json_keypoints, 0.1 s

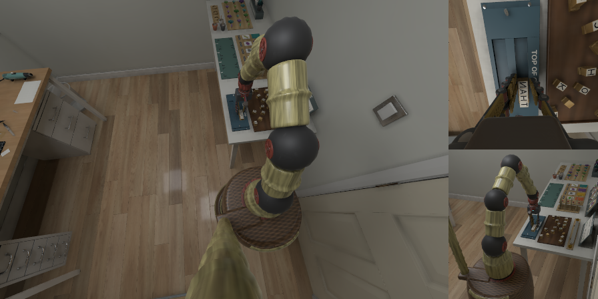R 596 -81 40, 1 0 -100, -12 -99 0, 31. Base. Camera 33 176 869, 35 -9 -93, -25 -97 0
{"arm": {"points": [595.3, -80.9, 159.7, 599.1, -55.9, 39.6, 593.2, -106.8, 39.8]}, "base": [0.0, 0.0, 0.000]}

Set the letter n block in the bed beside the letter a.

{"arm": {"points": [595.2, -82.9, 180.2, 597.5, -57.7, 60.1, 594.4, -108.9, 60.3]}, "base": [0.1, 0.0, 0.000]}
